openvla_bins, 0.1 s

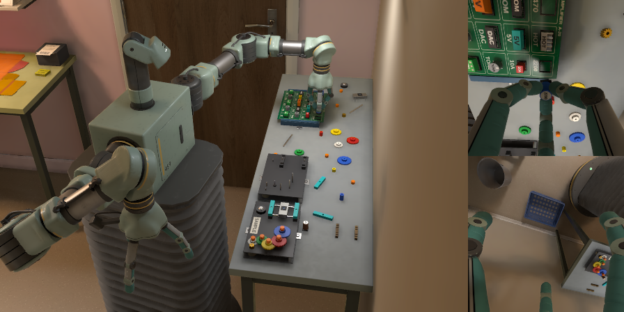R -177 214 1153, 4 81 59, 38 -56 74, 142, tips 0 -82 147, 71 41 147, -71 41 147. L 322 -187 2074, 4 82 58, 93 -24 28, 12, tips 0 13 146, 12 -7 146, -13 -8 146. Base. Camera 1164, -4 -81 -59

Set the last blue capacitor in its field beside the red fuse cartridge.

128 128 128 128 128 128 255 128 128 128 128 128 128 128 128 128 128 132 132 128 129 129 0 128 128 128 128 128 128 128 128 128 128 128 128
